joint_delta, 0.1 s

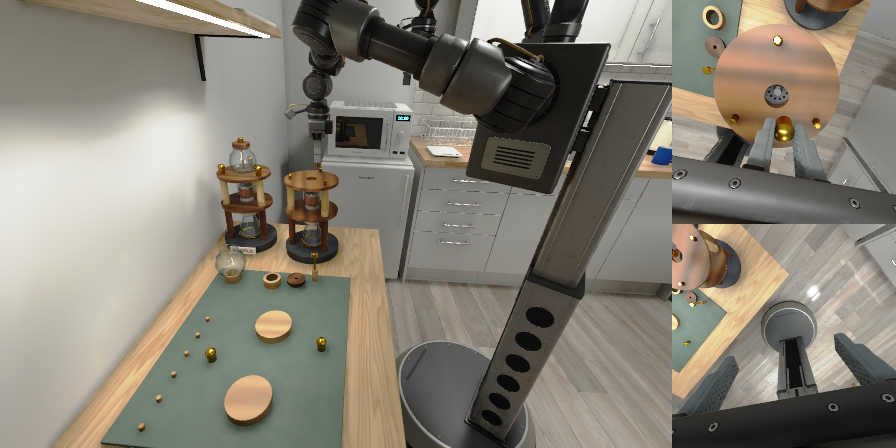R joints 158 3 -124 111 -35 54 -156, 385 -38 1326, 0 0 -100, 0 -100 0, 110. L joints 111 19 -117 88 -71 21 15, 578 186 1098, -1 0 -100, 60 -80 -1, 21. Torso joints 836. Base. Camera -37 895 1361, 53 -71 -47, -79 -61 3

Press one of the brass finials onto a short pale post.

R500500501500500500501500 L484438499420504514482490 B500500500
